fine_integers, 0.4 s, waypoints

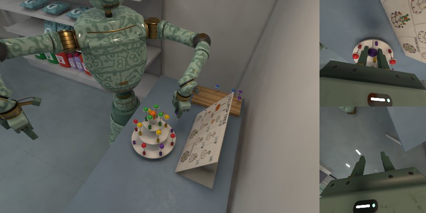R 498 -428 304, 0 2 -100, 92 40 1, 45. L 511 215 166, -2 -12 -99, 100 -7 -1, 26. Base. Camera 1037 -93 892, -62 24 -74, 35 94 1
49764,-42790,30400,-17212,-26180,-196,4549,51102,21509,16567,22374,20941,-1413,2560,0,0,0

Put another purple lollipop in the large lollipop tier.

49764,-42797,30392,-17208,-26174,-210,4549,53038,18093,15122,21665,21606,-1310,2262,-5,0,-1
